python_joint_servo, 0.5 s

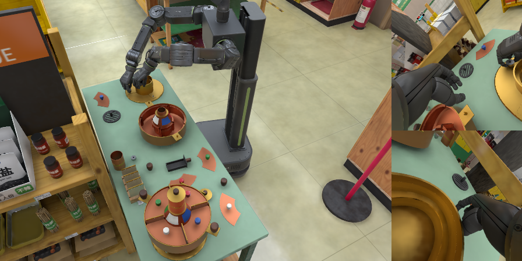R joints 86 25 -115 81 80 -26 14, 586 -33 30, 3 0 -100, 64 77 2, 5, tips 3 27 104, 24 51 105, 6 38 58, -9 34 52, -18 34 47. L joints 121 32 -129 120 63 -65 107, 506 120 174, 0 0 -100, -98 -20 0, 16, tips 13 -25 105, 20 -54 105, 5 -53 105, -9 -34 56, -18 -33 50. Torso joints 665. Base. Camera 453 1388 1170, -13 -66 -74, -98 18 1
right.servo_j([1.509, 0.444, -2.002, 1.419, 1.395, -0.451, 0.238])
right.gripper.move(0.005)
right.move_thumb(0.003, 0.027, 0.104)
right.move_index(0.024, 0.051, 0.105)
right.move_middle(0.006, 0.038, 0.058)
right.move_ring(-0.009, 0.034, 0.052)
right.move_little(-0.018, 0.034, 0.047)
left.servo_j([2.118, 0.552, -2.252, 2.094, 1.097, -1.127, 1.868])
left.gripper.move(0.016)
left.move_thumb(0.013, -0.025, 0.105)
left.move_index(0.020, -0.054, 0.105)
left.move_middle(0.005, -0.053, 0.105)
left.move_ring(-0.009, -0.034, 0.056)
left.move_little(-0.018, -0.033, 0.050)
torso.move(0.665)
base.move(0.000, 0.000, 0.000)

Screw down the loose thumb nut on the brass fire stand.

right.servo_j([1.509, 0.444, -2.002, 1.419, 1.394, -0.451, 0.239])
right.gripper.move(0.000)
right.move_thumb(0.015, 0.035, 0.101)
right.move_index(0.015, 0.046, 0.102)
right.move_ring(-0.009, 0.034, 0.051)
right.move_little(-0.017, 0.034, 0.047)
left.move_thumb(0.012, -0.025, 0.105)
left.move_middle(0.005, -0.054, 0.105)
left.move_ring(-0.009, -0.033, 0.055)
left.move_little(-0.018, -0.033, 0.049)
